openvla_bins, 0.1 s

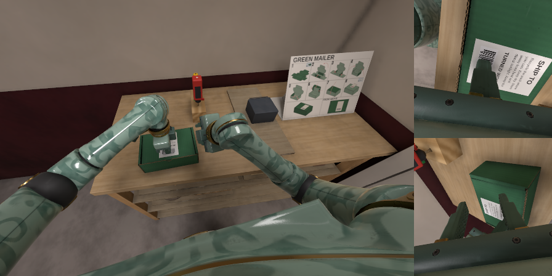R -24 -15 531, -41 -1 91, 17 98 8, 49. L -154 49 574, -1 62 79, -22 -77 60, 0. Base. Head -15 53. Camera 573, 0 -60 -80

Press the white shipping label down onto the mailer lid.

128 128 128 128 128 128 114 128 128 127 128 128 128 0 128 128 128 128 128
